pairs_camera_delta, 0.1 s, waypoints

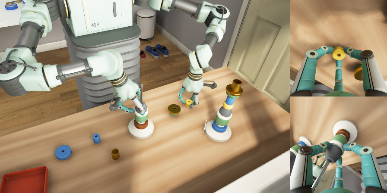R -31 46 833, 37 66 66, -56 -41 72, 41, tips 0 -33 147, 19 11 144, -25 17 146. L 212 25 1022, -2 74 68, 32 65 -69, 31, tips 0 23 146, 20 -11 146, -21 -11 147. Camera 724, 2 -74 -68

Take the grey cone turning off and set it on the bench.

R: position x=+1 y=-20 z=-18 rotation rx=+0.2 ry=-0.3 rz=+0.3 grip=-14 thumb thumb_x=+0 thumb_y=+8 thumb_z=-2 index index_x=-1 index_y=+0 index_z=+0 middle middle_x=+7 middle_y=-8 middle_z=-2 | L: position x=+0 y=+1 z=+0 rotation rx=+0.2 ry=-0.2 rz=+0.2 grip=+5 thumb thumb_x=+0 thumb_y=+3 thumb_z=+0 index index_x=+3 index_y=-2 index_z=+0 middle middle_x=-3 middle_y=-2 middle_z=+0
